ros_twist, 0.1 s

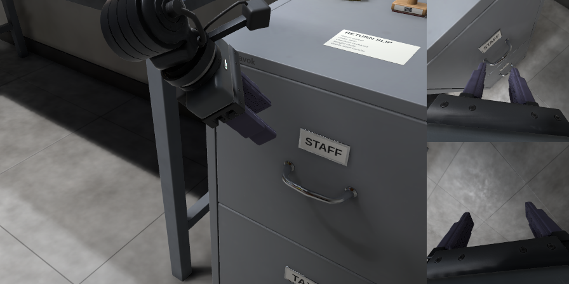R 390 18 364, 1 5 -100, 81 -58 -2, 94. L 422 478 318, 33 58 -75, 60 -74 -30, 42. Camera 675 51 640, -50 64 -59, 80 60 -2

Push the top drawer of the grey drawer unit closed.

right_twist: {linear: {x: 0.000, y: 0.000, z: 0.000}, angular: {x: 0.00, y: 0.00, z: 0.00}}
right_gripper: {position: 0.094}
left_twist: {linear: {x: 0.006, y: -0.004, z: 0.004}, angular: {x: 0.00, y: -0.01, z: 0.02}}
left_gripper: {position: 0.082}
